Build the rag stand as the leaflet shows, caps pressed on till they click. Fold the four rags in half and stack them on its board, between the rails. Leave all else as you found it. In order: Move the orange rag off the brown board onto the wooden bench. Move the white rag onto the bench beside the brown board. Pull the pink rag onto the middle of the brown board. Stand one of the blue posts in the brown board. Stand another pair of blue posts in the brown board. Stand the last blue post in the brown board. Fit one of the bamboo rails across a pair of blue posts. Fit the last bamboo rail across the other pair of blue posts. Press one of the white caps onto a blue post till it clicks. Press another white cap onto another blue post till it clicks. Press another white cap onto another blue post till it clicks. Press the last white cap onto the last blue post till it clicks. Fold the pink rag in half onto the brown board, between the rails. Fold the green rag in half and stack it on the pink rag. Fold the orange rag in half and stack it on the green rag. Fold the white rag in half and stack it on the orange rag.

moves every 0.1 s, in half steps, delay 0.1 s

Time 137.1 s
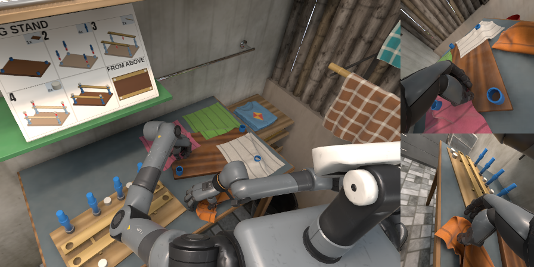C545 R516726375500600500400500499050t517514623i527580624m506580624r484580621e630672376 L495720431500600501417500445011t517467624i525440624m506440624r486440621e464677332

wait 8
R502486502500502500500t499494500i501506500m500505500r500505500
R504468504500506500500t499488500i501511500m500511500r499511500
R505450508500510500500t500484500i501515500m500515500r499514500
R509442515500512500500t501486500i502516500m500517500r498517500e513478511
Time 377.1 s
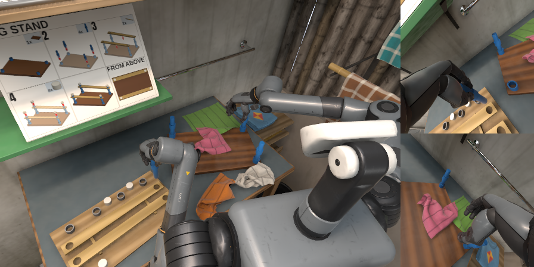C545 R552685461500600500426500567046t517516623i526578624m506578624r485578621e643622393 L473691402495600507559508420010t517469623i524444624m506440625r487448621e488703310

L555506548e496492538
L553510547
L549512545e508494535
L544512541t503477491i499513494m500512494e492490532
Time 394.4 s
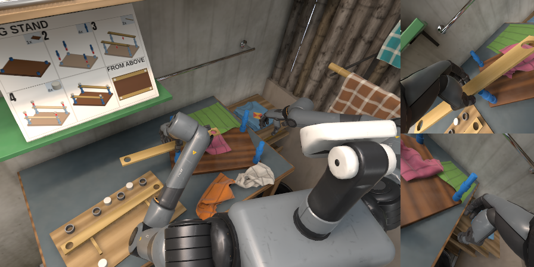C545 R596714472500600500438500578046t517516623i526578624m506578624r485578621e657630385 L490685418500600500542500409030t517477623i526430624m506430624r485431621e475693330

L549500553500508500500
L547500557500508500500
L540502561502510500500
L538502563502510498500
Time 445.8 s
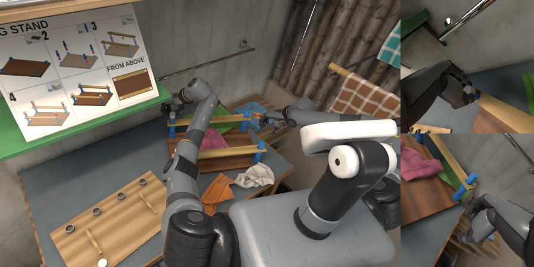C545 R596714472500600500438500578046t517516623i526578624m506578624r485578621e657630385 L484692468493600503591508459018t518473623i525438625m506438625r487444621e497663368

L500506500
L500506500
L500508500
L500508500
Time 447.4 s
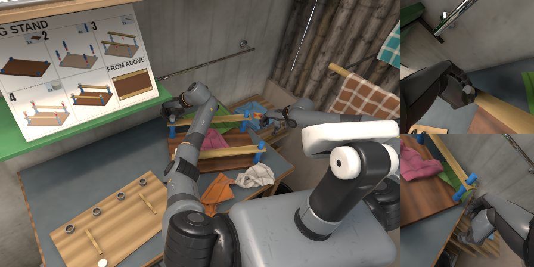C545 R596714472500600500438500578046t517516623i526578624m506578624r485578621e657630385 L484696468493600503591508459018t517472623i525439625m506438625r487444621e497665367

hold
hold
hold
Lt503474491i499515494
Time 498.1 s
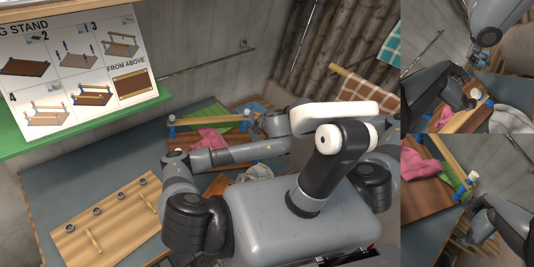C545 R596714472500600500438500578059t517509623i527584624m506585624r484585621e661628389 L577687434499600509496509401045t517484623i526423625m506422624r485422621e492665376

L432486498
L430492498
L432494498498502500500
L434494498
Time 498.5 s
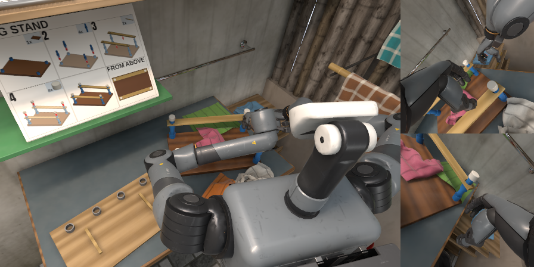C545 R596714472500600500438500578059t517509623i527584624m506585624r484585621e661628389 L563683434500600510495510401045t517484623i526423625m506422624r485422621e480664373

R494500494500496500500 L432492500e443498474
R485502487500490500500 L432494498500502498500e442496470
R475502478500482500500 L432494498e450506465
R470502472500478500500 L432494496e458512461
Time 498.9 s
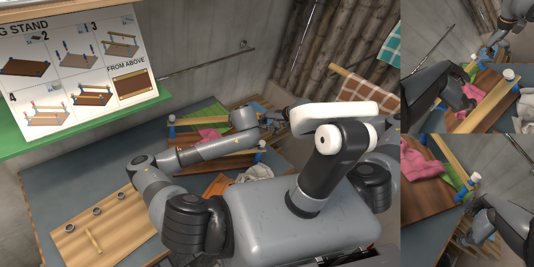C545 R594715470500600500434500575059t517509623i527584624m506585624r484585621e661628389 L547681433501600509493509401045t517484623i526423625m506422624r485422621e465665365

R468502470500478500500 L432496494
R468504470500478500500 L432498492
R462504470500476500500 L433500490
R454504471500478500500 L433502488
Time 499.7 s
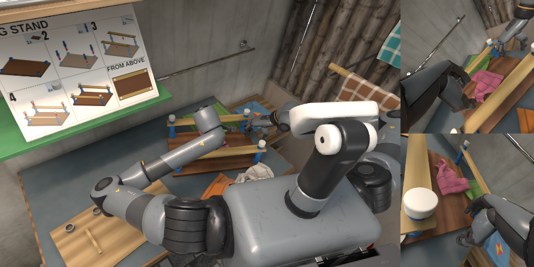C545 R576716459500600500414500552059t517509623i527584624m506585624r484585621e656630394 L517681429501600509493509401045t517484623i526423625m506422624r485422621e446665344

R443500486500490500500 L441502488
R443502486500490500500e473502520 L448502491
R443502486500490500500 L460500494
R445502487500490500500 L472500494
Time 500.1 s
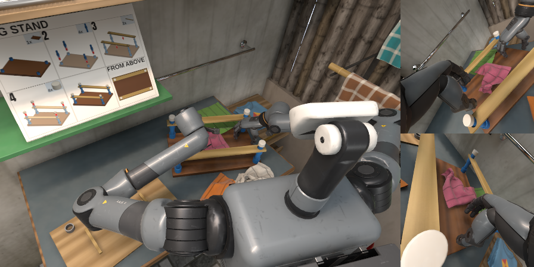C545 R565716456500600500411500546059t517509623i527584624m506585624r484585621e651631397 L506681427501600509493509401045t517484623i526423625m506422624r485422621e442663337

R445504487500490500500 L486502497
R447506487500492500500
R453512489500494502500
R460516492
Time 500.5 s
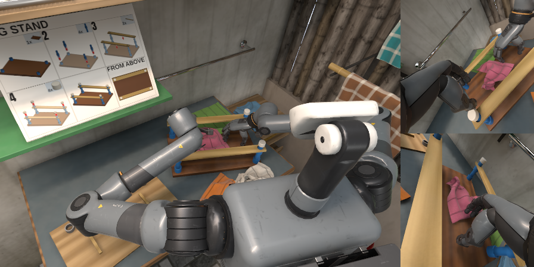C545 R553717453501600500408501539059t517509623i527584624m506585624r484585621e645633401 L502682426501600509493509401045t517484623i526423625m506422624r485422621e440662334

R472516494
R482512495
R492506498
hold
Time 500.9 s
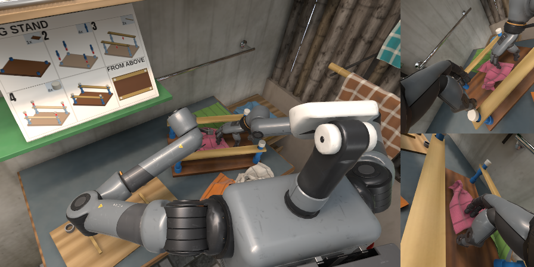C545 R546720452500600500407500538060t517509623i527584624m506585624r484585621e640637403 L502682426501600509493509401045t517484623i526423625m506422624r485422621e440662334

R500500500
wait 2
R500502500
R500504500
R500508500
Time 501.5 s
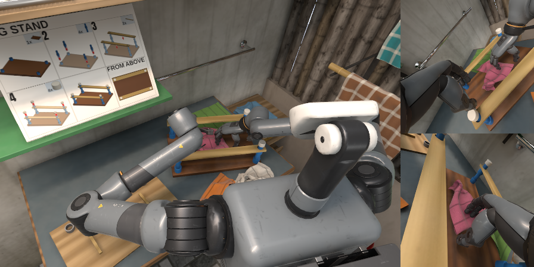C545 R546721452500600500408500538060t517509623i527584624m506585624r484585621e640637403 L502682426501600509493509401045t517484623i526423625m506422624r485422621e440662334

R500510500
R500510500
R500510500
R500510498
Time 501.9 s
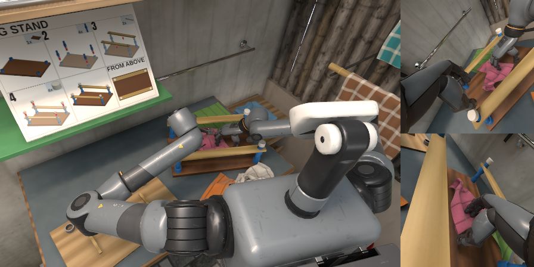C545 R546723452500600500408500538060t517509623i527585624m506585624r484585621e640639403 L502682426501600509493509401045t517484623i526423625m506422624r485422621e440662334

R500510498
R500510500
R500510500i500501501
R500500500i500501501
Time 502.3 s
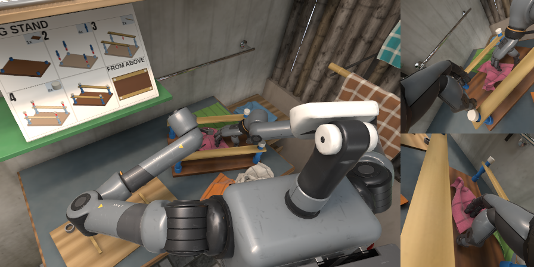C545 R546724452499600500407499538059t517509623i527584624m506585624r484585621e639640403 L502681426501600509493509401045t517484623i526423625m506422624r485422621e440662334

hold
hold
hold
hold
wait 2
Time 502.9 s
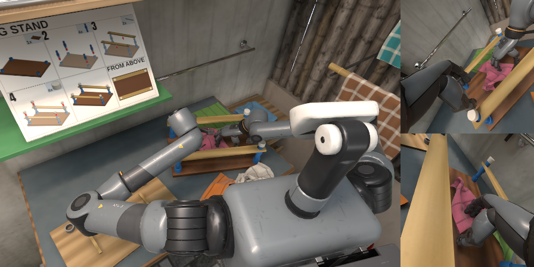C545 R546724452499600500407499538060t517508623i527584625m506585624r484585621e639640403 L502682426501600509493509401045t517484623i526423625m506422624r485422621e440662334

R500504500i500502499
hold
R502504500
R502506500
R500506500
R500506500
Ri500501501m500500501
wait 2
Rt500506500i500496500m500495500r500495500
hold
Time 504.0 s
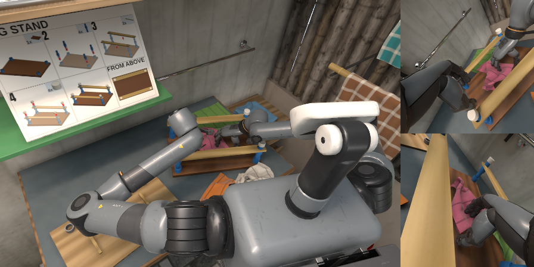C545 R546724452499600500407499538059t517509623i527584625m506584625r484585621e639640403 L502681426501600509493509401045t517484623i526423625m506422624r485422621e440662334

Rt500505500i500496500m500495500r500495500
Rt500504500i500495500m500495500r500495500
Rt500504500m500495500r500495500
R504508498i500495500m500495500r500495500
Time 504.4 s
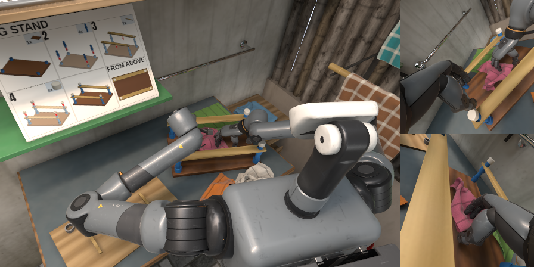C545 R545724452499600500407499538049t517515623i527581625m506580625r485578621e639640403 L502682426501600509493509401045t517484623i526423625m506422624r485422621e440662334

Rt500504500i500495500m500495500r500495500
Ri500495500m500495500r500495500
R504510500t500504500i499495500m500495500r500495500
Ri499494500m500495500r500495500
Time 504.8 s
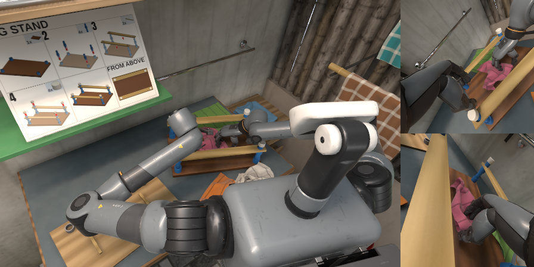C545 R545724452499600501407499538041t517519623i526577625m506576625r485572621e639640403 L502682426501600509493509401045t517484623i526423625m506422624r485422621e440662334

Rt500504500i499494500m500495500r500495500
R506508498t500504500i499494500m500498500r500495500
Ri499493499m500501500r500495500
Rt500504500i499492499m500501500r500495500
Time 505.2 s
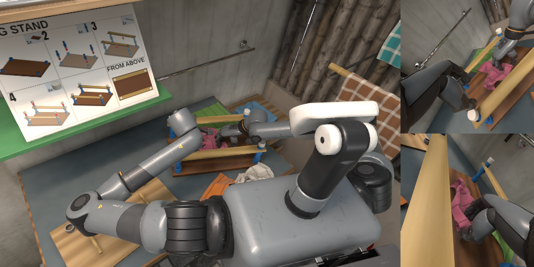C545 R545724452499600501407499538033t517523624i526572625m506573625r486566621e639640403 L502682426501600509493509401045t517484623i526423625m506422624r485422621e440662334

R506510498t500504500i500497499r500495500
Rt500504500r500494500
Rt500505500r501494500
Rt500505500r501494500
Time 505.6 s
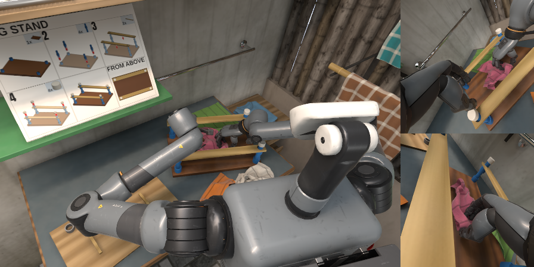C545 R545724452499600500407499538030t517526624i526570625m506575624r486559621e639640403 L502681426501600509493509401045t517484623i526423625m506422624r485422621e440662334

R504508500t500506500i500500501r501494500
Rt500506499r501494500
Rt500507499r501494499
Rt500506499i500500499r500495499
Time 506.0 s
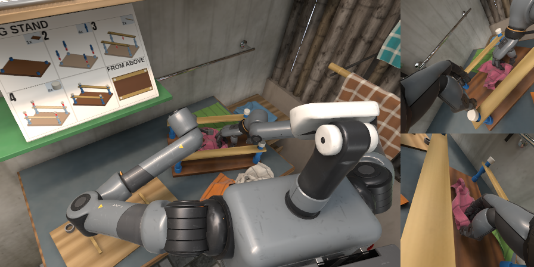C545 R546724452499600500407499538025t517531624i526570625m506575624r487552622e639640403 L502681426501600509493509401045t517484623i526423625m506422624r485422621e440662334

Rt500504500
Rt500503500
Rt500503500
Rt500504500i500501500
R502508500t500504500
Rt500505500
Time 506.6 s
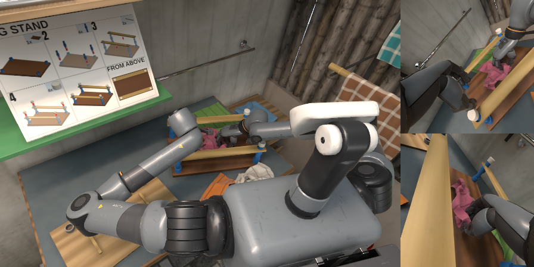C545 R546724452499600500407499538020t517536624i526571624m506575624r487548621e639640403 L502681426501600509493509401045t517484623i526423625m506422624r485422621e440662334

Rt500506499i500501500
Rt500507499
Rt500507499
Rt500507499i500501500
Rt500508499
Rt501514495i500495499m500497499r498520500
Rt503525490i499488498m500493499
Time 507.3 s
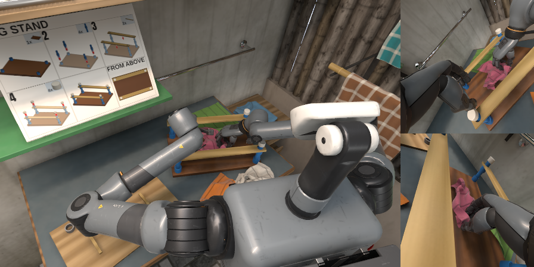C545 R546724452500600500408500538018t517539625i526572624m506575625r487548621e639640403 L502681426500600509493509401045t517484623i526423625m506422624r485422621e440662334

Rt504533484i499484496m500490498r499515500
Rt503521489
R504506500500500498500i499488497
hold
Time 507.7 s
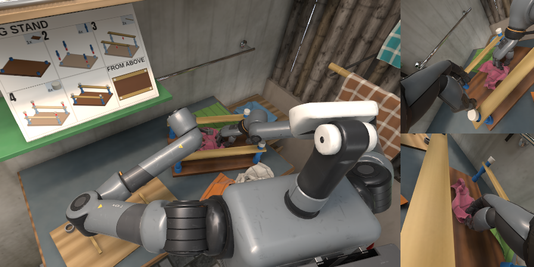C545 R545725452499600500407499538000t517555620i525567623m506569624r486566621e639640403 L502682426501600509493509401045t517484623i526423625m506422624r485422621e440662334

R500500500500500500500r500499500
R502500500i499487496
R504498500m500494498
R504494500
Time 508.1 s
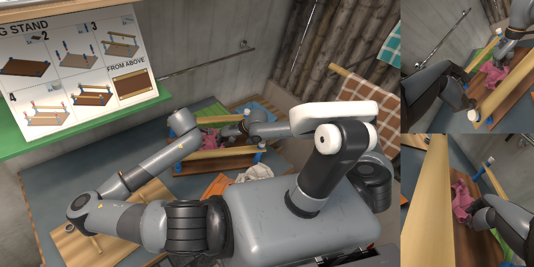C545 R545725452499600500407499538000t517555620i525567624m506569624r486566621e639640403 L502682426501600509493509401045t517484623i526423625m506422624r485422621e440662334

R502492500
R498492500
R498496500
hold
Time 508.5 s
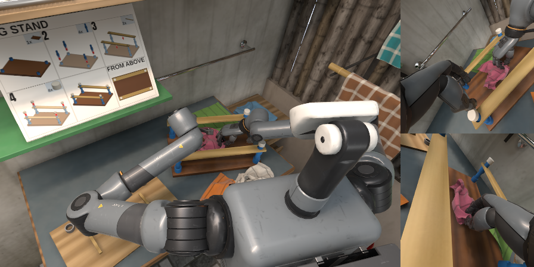C545 R546723452500600500407499538000t517555620i525567624m506569623r486566621e640639403 L502682426501600509493509401045t517484623i526423625m506422624r485422621e440662334

hold
R500490500
R500478500
R500470500
R502470500
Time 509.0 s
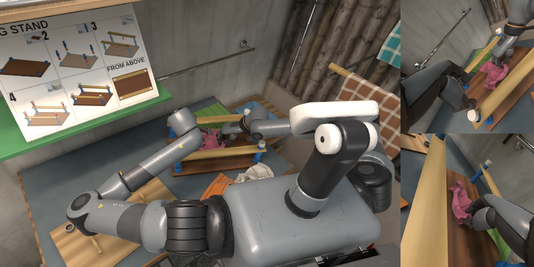C545 R546720452500600500407499538000t517555620i525567624m506569623r486566621e640638403 L502682426501600509493509401045t517484623i526423625m506422624r485422621e440662334

R500472498
R500472498498500498500
R500470500
R500472500
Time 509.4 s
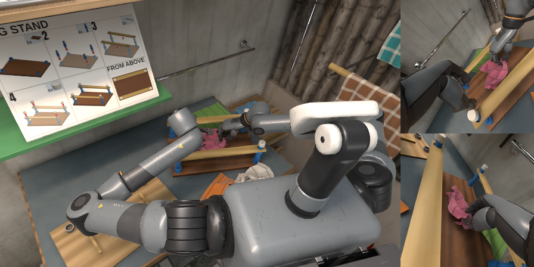C545 R546714452500600500407500538000t517555620i525567624m506569623r486566621e642635403 L502682426501600509493509401045t517484623i526423625m506422624r485422621e440662334

R500482500
hold
hold
hold
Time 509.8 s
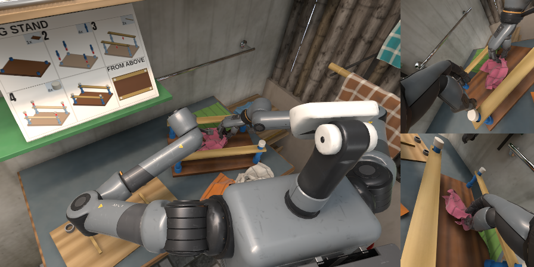C545 R546711452500600500407501538000t517555620i525567624m506569623r486566621e642633403 L502682426501600509493509401045t517484623i526423625m506422624r485422621e440662334

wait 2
R498488500502502502500 L500500500500498496500e500510502
R498474500502504504500 L502500500500496494500
R496460500502508506500 L502500500501494490500
R494448500504510506500 L504496500501490486500
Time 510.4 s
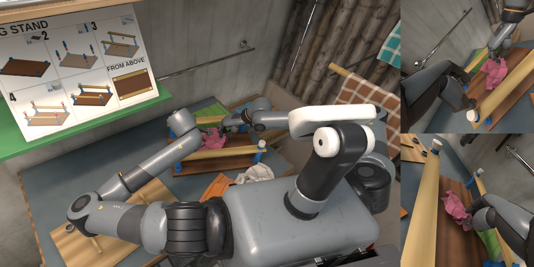C545 R546708452499600500408499539000t517555620i525567624m506569623r486566621e643633402 L502682426503600509495509401045t517484623i526423625m506422624r485422621e440664334

R494446500504512506500 L504500500501490486500
R492446501504512506500 L502500500501490486500
R492446501503512508500 L502502500501490484500
R494446500503510508500 L504502500501490484500
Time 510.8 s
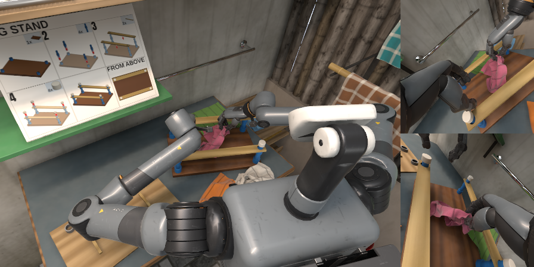C545 R544697452494600504412493547000t517555620i525567624m506569623r486566621e646630401 L503681426513599510503510401045t517484623i526423625m506422624r485422621e441666332

R494444500504510506500 L504500500501490486500
R494444500506512506500 L504500500501490486500
R494446500506512506500e506482494 L504500500501490486500
R496446502505512508500 L502502500501490486500
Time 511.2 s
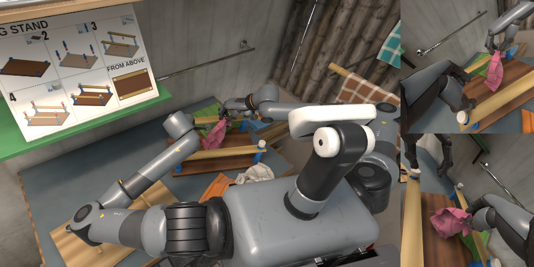C545 R542683453489599508417486555000t517555620i525567624m506569623r486566621e649626398 L505682427524596513513510401045t517484623i526423625m506422624r485422621e442670329

R496444500505510508500 L504500500501490486500
R498444500506510506500 L504500500501490484500
R498444500506512506500 L504500500501492484500
R498444498507512508500 L504502500501492486500
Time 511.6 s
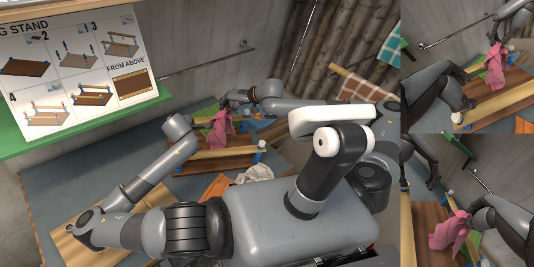C545 R541672453485598513422480560000t517555620i525567624m506569623r486566621e651624397 L506682427533593515520509402045t517484623i526423625m506422624r485422621e443673327

R498446498507512508500 L504502500501490486500
R498446500508512506500 L504500500503490486500
R498444498508512506500 L504500500503490486500
R498446498506512506500e502482496 L504500498501490486500
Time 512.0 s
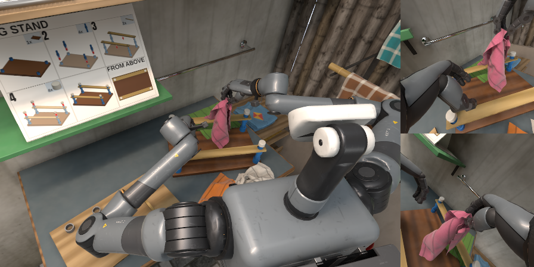C545 R541660453481596520430472565000t517555619i525567624m506569623r486566621e652622396 L507682427541589519528507404045t517484623i526423625m506422624r485422621e445676325

R498444500506510506500e502482496 L504500498501490484500
R498444500508510506500e498484498 L504502500501490484500
R498446498507512508500e502486496 L504502500501490486500
R496446498507512508500 L504500500501490486500
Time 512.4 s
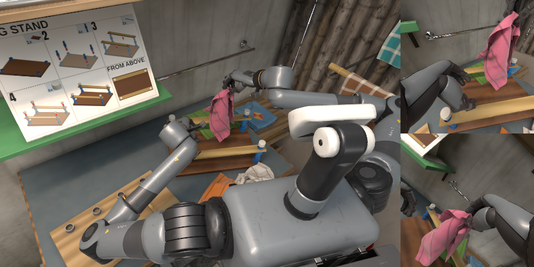C545 R540648453478594526437466570000t516555619i525567624m506569623r486566621e653619395 L508682427550584523536504407045t517484623i526423625m506422624r485422621e447680322

R498452500506510506500 L504502500501492486500
R498458500506508504500 L504502500501494488500
R498468500504506504500 L502500500500494492500
R498478498502506502500 L502500500500496496500
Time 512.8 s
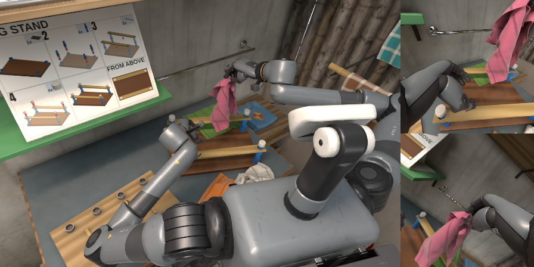C545 R540637453475591533444459572000t516555619i525567624m506569623r486566621e652616395 L509682427556578527542501409045t517484623i526423625m506422624r485422621e450683320

L502500500500498498500
R500496500502500500500
hold
hold
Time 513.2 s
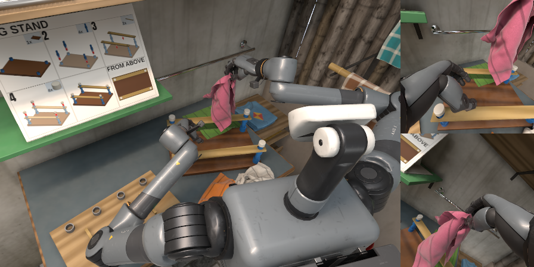C545 R539635453475591534447458573000t516555619i525567624m506569623r486566621e652616395 L509682428558577528544500410045t517484623i526423625m506422624r485422621e451684320

hold
hold
hold
hold
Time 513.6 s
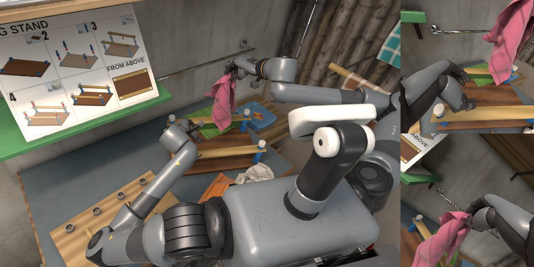C545 R539635453475591534447457573000t516555619i525567624m506569623r486566621e652616395 L509682428558577528544500410045t517484623i526423625m506422624r485422621e451684320

hold
hold
hold
hold
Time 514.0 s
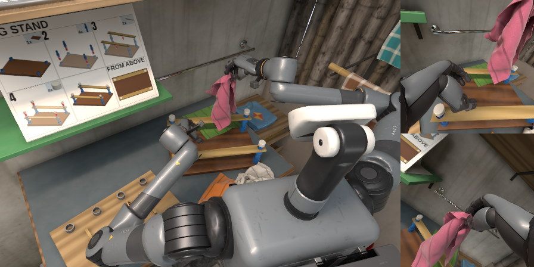C545 R539635453475591534447457573000t516555619i525567624m506569623r486566621e652616395 L509682428558577528544500410045t517484623i526423625m506422624r485422621e451684320

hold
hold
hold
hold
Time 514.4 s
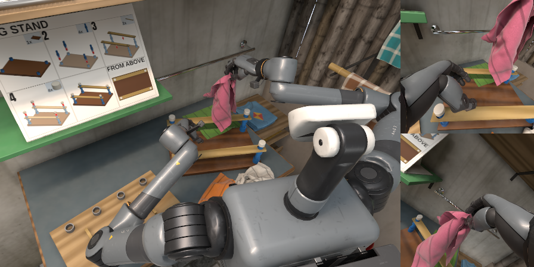C545 R539635453475591534447457573000t516555619i525567624m506569623r486566621e652616395 L509682428557577528544500410045t517484623i526423625m506422624r485422621e451684320

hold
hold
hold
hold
